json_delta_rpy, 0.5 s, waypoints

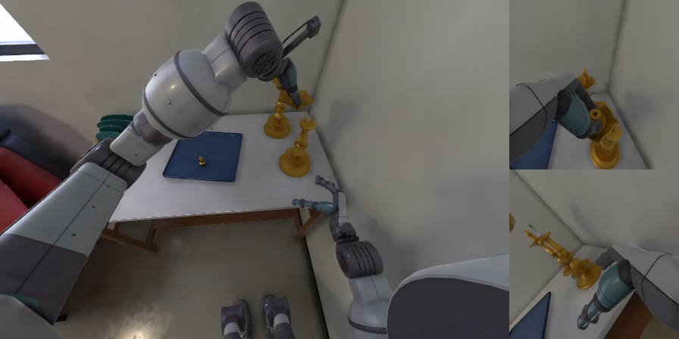R 438 -248 89, 75 57 -35, 58 -81 -8, 119, tips 21 -14 152, 30 130 154, 6 130 155. L 639 -197 352, -3 -53 -85, -100 4 0, 11, tips 21 -35 153, 23 -77 155, 9 -56 79. Camera 177 -10 650, 56 -8 -82, -13 -99 0

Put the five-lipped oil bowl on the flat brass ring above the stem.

{"right": {"position": {"x": -0.3, "y": -0.1, "z": 0.1}, "rotation": {"roll": 0.0, "pitch": 0.0, "yaw": 0.1}, "thumb": {"thumb_x": -0.1, "thumb_y": 0.1, "thumb_z": 0.0}, "index": {"index_x": 0.0, "index_y": -0.1, "index_z": 0.0}, "middle": {"middle_x": -0.1, "middle_y": 0.0, "middle_z": 0.0}}, "left": {"position": {"x": -8.2, "y": -58.5, "z": -9.9}, "rotation": {"roll": -0.3, "pitch": -0.3, "yaw": -7.8}, "grip": 0.00, "thumb": {"thumb_x": 2.2, "thumb_y": -13.6, "thumb_z": -3.2}, "index": {"index_x": 1.9, "index_y": 14.3, "index_z": -4.3}, "middle": {"middle_x": 0.0, "middle_y": -0.1, "middle_z": 0.1}}}
